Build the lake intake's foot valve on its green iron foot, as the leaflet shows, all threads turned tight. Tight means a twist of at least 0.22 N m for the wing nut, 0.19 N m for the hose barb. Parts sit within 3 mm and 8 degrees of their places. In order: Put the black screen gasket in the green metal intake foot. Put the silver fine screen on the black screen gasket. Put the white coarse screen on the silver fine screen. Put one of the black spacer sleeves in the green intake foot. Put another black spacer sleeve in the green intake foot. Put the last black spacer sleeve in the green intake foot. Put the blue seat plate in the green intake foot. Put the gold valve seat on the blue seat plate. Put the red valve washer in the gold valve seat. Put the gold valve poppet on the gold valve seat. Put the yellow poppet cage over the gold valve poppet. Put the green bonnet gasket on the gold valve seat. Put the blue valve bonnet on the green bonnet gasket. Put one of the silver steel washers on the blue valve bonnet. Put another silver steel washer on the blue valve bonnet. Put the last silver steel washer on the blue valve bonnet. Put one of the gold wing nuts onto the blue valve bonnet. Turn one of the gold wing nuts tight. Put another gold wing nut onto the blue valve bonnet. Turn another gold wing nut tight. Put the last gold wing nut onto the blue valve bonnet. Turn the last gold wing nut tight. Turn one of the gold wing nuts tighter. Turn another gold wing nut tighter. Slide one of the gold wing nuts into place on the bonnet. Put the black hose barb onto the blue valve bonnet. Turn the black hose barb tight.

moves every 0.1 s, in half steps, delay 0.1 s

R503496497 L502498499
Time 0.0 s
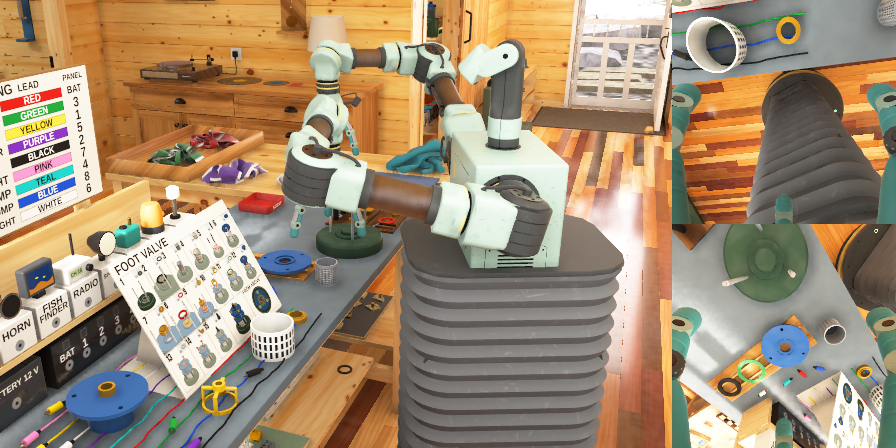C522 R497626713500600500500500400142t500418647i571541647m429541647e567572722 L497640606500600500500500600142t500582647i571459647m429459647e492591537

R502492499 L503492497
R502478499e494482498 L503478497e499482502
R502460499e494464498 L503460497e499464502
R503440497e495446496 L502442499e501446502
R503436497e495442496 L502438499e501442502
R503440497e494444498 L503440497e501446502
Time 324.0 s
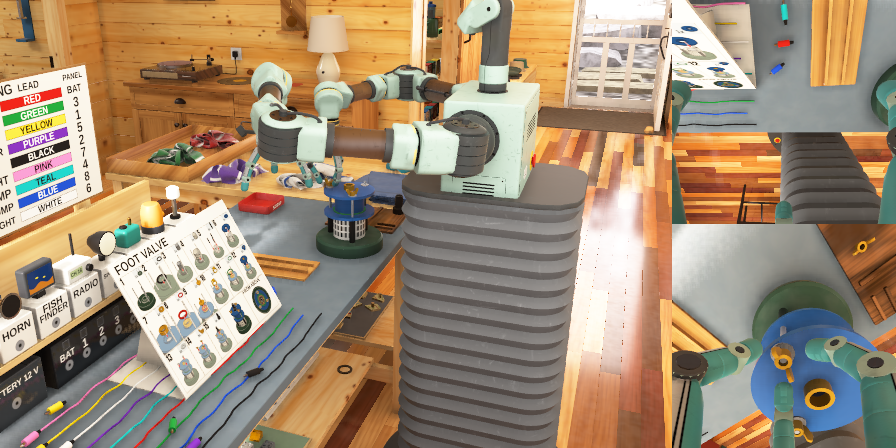C522 R498657739500600500600500508043t500471646i525515646m475514646e559594774 L465631659500600500488500599142t500588644i576456643m424456643e476587591

R502498499500354500500
R502498499500354500500
R501498498500354500500
R501496498500354500500
R502496499500354500500
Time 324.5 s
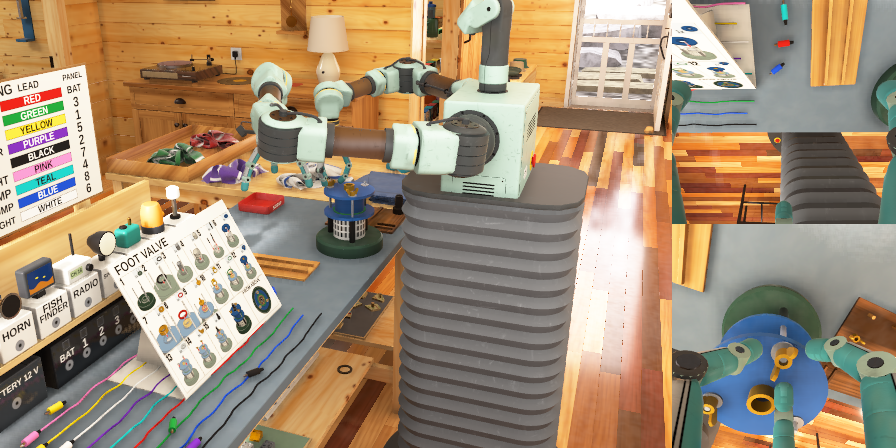C522 R498657739500600500541500591043t500471646i525515646m475514646e558588773 L465631659500600500488500599142t500588644i576456643m424456643e476587591

R502496499500354500500
R502498499500354500500
R501498498500354500500
R500498500500354500500
R498496501500354500500
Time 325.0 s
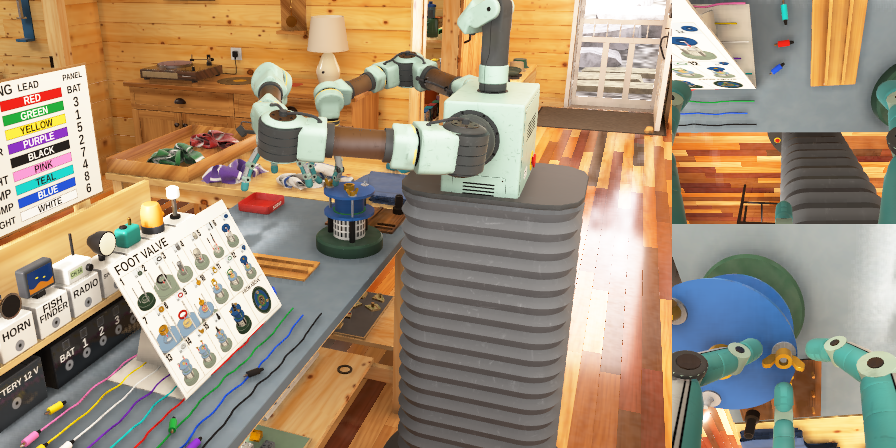C522 R498657739500600500439500579043t500471646i525515646m475514646e558583772 L465631659500600500488500599142t500588644i576456643m424456643e476587591

R498496501500362500500
R498496501500402500500
R500498500500448500500
hold
hold
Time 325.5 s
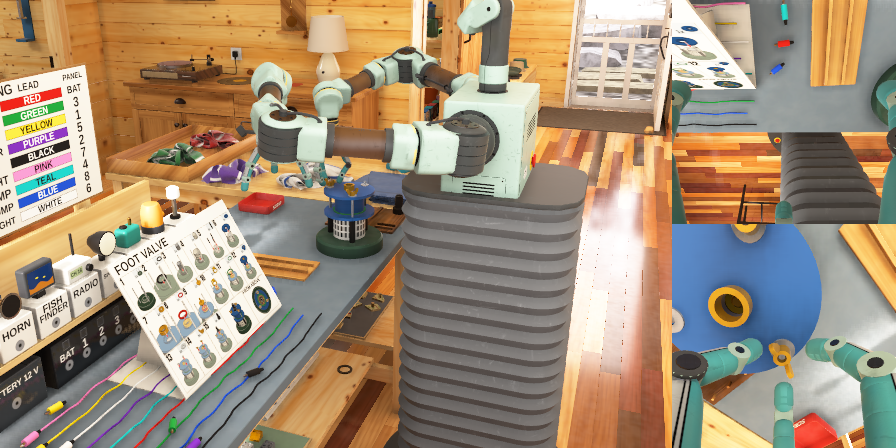C522 R497657739500600500400500507043t500471646i525515646m475514646e558580771 L465631659500600500488500599142t500588644i576456643m424456643e476587591

hold
hold
R498496499500508500500t500501500i499500500m501500500
R496496501500518500500t500505499i495497499m505497499
R497498503500540500500t500503500i498499500m502499500
R501498502500564500500t500503499i496498499m503498499
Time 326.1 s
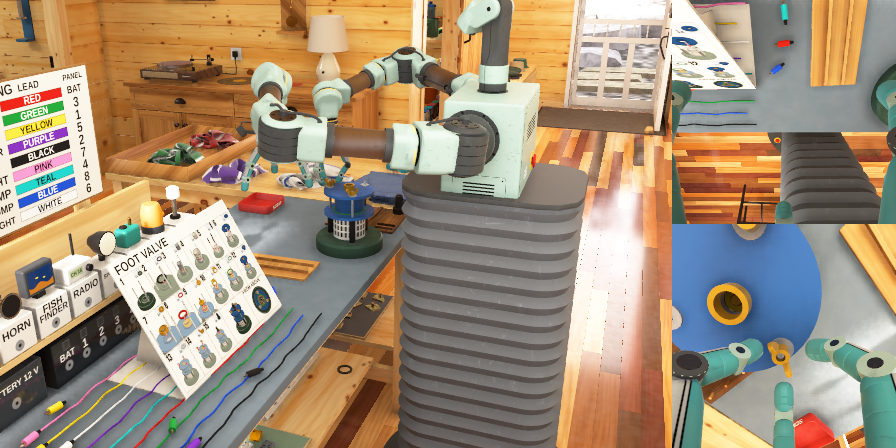C522 R496657740500600500400500509041t500472646i524514646m476514646e557580771 L465631659500600500488500599142t500588644i576456643m424456643e476587591

R505498504500596500500t500507498i491495497m509495497
R509496505500622500500t500501500i498499500m502499500
R510496503500636500500t500506498i494496498m506496498
R510496501500642500500t500499501i504502502m496502502
R511498499500644500500t500499501
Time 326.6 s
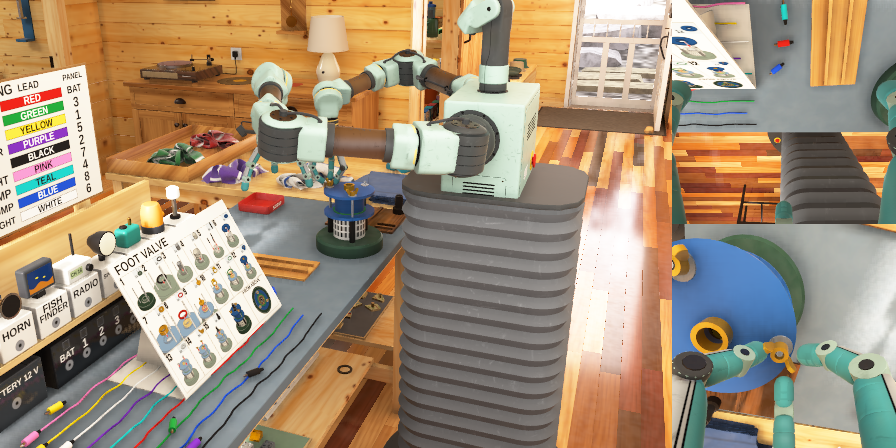C522 R497657741500600500429500571029t500475646i518511645m482511645e558582772 L465631659500600500488500599142t500588644i576456643m424456643e476587591

R509498496500646500500
R510498495500646500500e501528504
R509498492500646500500e501532504
R509498492502646501500
R507498492502646501500
